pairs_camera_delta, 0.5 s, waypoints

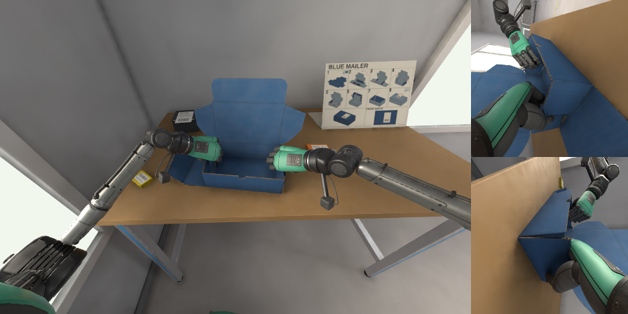R 156 32 555, 7 11 99, -99 -12 8, 8, tips 8 38 121, 21 60 123, 4 61 123, -13 60 121, -27 61 109. L -73 8 577, 13 20 97, -99 -5 14, 0, tips 11 -40 124, 17 -54 126, 6 -45 63, -10 -43 56, -22 -42 50. Base. Camera 419, -3 -76 -65

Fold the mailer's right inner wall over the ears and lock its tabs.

R: position x=-1 y=+11 z=+10 rotation rx=-2.4 ry=+3.0 rz=-0.5 grip=-7 thumb thumb_x=+9 thumb_y=+21 thumb_z=-9 index index_x=-1 index_y=-9 index_z=-3 middle middle_x=+0 middle_y=-4 middle_z=-1 ring ring_x=+0 ring_y=-3 ring_z=-1 little little_x=-1 little_y=+1 little_z=+0 | L: position x=+1 y=+0 z=+2 rotation rx=-0.2 ry=+0.1 rz=+0.2 thumb thumb_x=+1 thumb_y=-16 thumb_z=-6 index index_x=+2 index_y=+15 index_z=-6 middle middle_x=+0 middle_y=+0 middle_z=+0 ring ring_x=+0 ring_y=+0 ring_z=+0 little little_x=+1 little_y=+0 little_z=+0 | base forward=+0 left=+0 turn_left=+0.0
